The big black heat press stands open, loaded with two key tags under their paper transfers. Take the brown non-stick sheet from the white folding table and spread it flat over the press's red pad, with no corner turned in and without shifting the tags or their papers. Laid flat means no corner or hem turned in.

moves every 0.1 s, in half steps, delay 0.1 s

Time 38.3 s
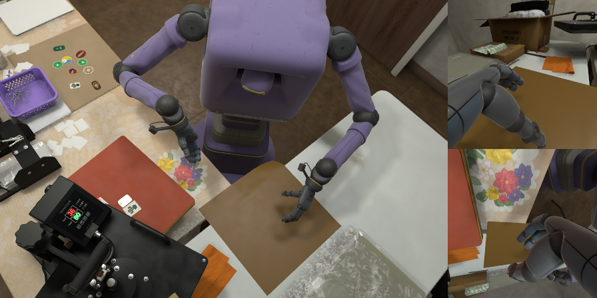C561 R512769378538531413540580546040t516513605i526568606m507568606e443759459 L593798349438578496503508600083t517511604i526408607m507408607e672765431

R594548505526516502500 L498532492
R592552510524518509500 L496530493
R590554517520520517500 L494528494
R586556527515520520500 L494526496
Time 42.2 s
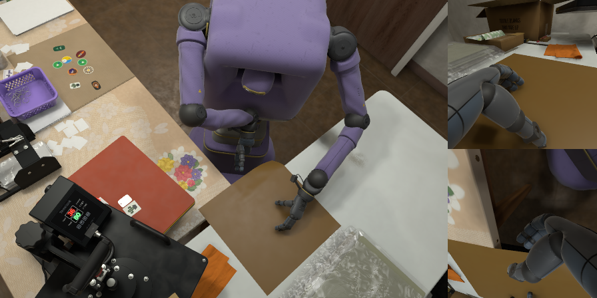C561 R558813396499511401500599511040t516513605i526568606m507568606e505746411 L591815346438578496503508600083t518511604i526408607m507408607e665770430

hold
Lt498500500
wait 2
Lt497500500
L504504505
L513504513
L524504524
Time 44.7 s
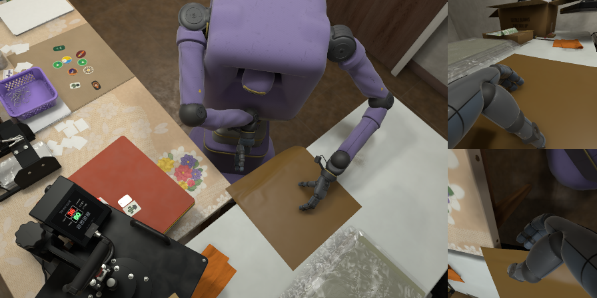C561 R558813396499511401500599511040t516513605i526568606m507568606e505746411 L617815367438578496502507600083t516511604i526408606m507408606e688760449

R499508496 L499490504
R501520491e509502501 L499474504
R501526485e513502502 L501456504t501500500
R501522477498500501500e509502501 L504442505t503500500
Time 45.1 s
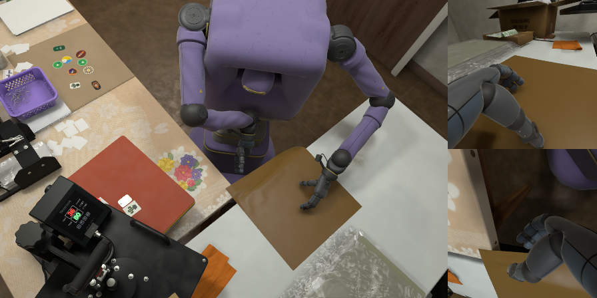C561 R558817394499511401500599511040t516513605i526568606m507568606e506747411 L617812368438579496503508600083t514511604i526408606m507408606e689759449

R499514471 L507434508
R498504467 L513428513
R497498465 L523420518
R497496465e489498499 L531414524
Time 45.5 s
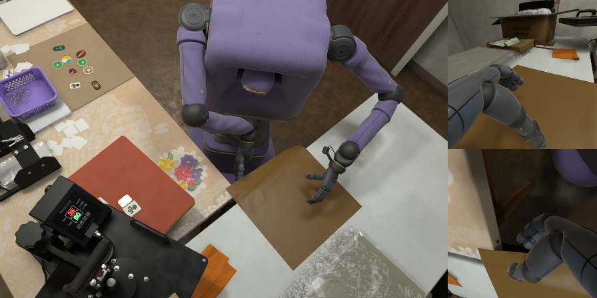C561 R558819387499510401500600510040t516513605i526568606m507568606e507747411 L620798369439579495502508600083t517511604i526408606m507408606e694752451

R498496467e487500500 L535410529
R497496472e489500499 L535408529
R498494475 L536410526
R499494477 L536412526
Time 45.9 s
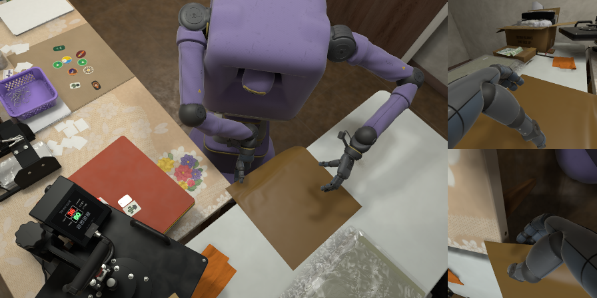C561 R558819380499510401500599510040t516513605i526568606m507568606e505746411 L628778375439579495502508600083t517511604i526408606m507408606e703733455

R500496487 L531424524
L524436522
R498498501 L516452518
L510466511
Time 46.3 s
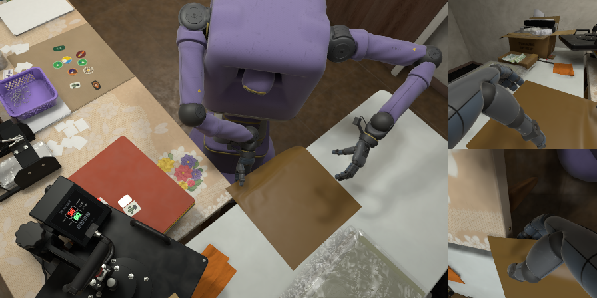C561 R558819377499510401500599510040t516513605i526568606m507568606e505746411 L635763379439579495502507600083t517511604i526408606m507408606e707711460

L504480507
hold
hold
hold
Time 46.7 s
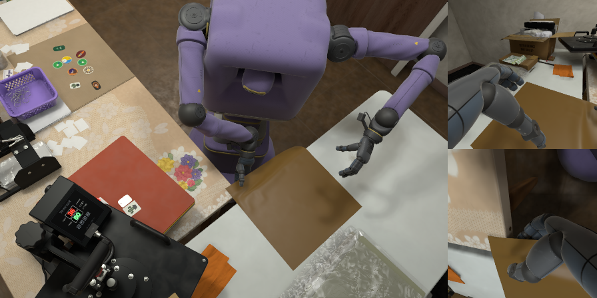C561 R558819377499510401500599510040t516513605i526568606m507568606e505746411 L636760380438579495502507600083t517511604i526408606m507408606e707704462

hold
L499498503
L499500504
hold
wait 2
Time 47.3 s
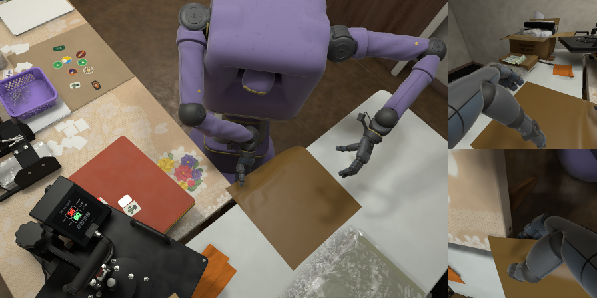C561 R558819377499510401500599510040t516513605i526568606m507568606e505746411 L636761380438579496502507600083t517511604i526408606m507408606e707704462

Rt505505501i500497501m500497501
Rt504505501
Rt504506500
Rt503508500i500497501m500497501
Rt502508500i500497501m500497501
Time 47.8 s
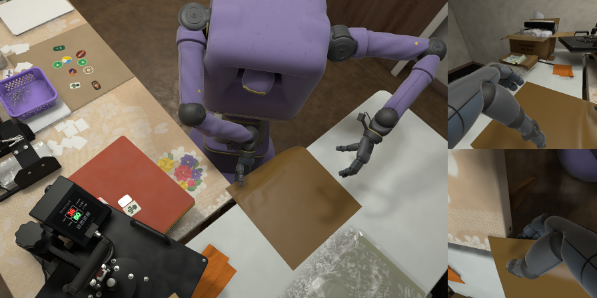C561 R558819377499510401500599510032t520518606i526565607m507565607e505746411 L636761380438579496502507600083t517511604i526408606m507408606e707704462

Rt502507499i500496500m500496500
Rt501507499i500496500m500496500
Rt501507499i500495499m500495499
Rt501506500
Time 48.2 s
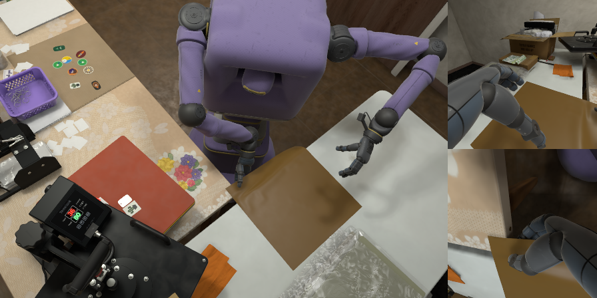C561 R558819377499510401500599510018t522527605i526561608m507561608e505746411 L636761380438579496502507600083t517511604i526408606m507408606e707704462

Rt501506499i500496499m500496499
Rt501506499i500496500m500496500
Rt501506499i500496500m500496500
Rt501505499i500496500m500496500
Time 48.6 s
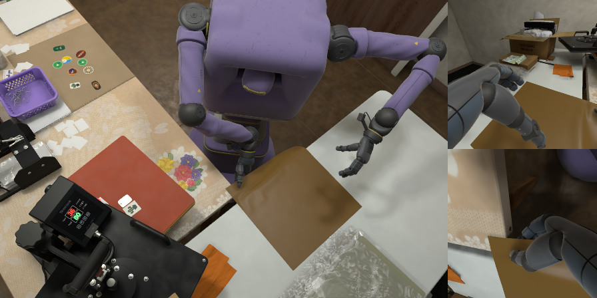C561 R558819377499510401500599510006t523534604i526556607m507556607e505746411 L636761380438579496502507600083t517511604i526408606m507408606e707704462

Ri500496499m500496499
Ri500495499m500495499
Ri500495499m500495499
hold
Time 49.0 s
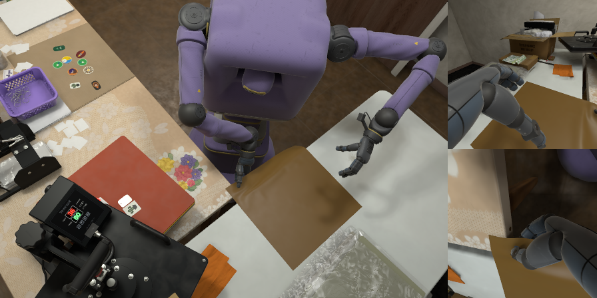C561 R558819377499510401500599510000t524537604i526551607m507551607e505746411 L636761380438579496502507600083t517511604i526408606m507408606e707704462

Ri500495499m500495499
Ri500495498m500495498
Rm500495498
hold
